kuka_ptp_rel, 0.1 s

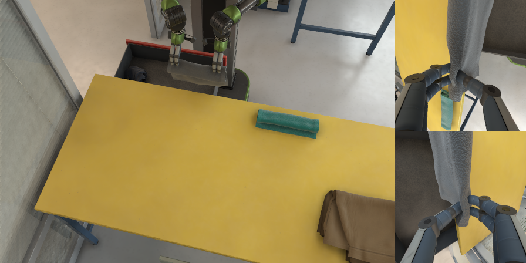R joints -36 -25 114 5 -95 36, 312 -96 941, 53 0 -85, 85 0 53, 5, tips 0 -2 145, 12 20 146, -12 20 146. L joints -34 -26 115 5 -95 34, 312 102 941, 53 0 -85, -85 0 -53, 2, tips 0 -1 144, 12 -20 146, -12 -20 146. Torso joints 826. Base. Camera 1366 308 2328, -45 -14 -88, -24 97 -3

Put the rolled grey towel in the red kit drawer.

R: GRIP(0.0)
L: GRIP(0.0)
SET_base({forward -6.8, left -23.6, turn_left -0.08})
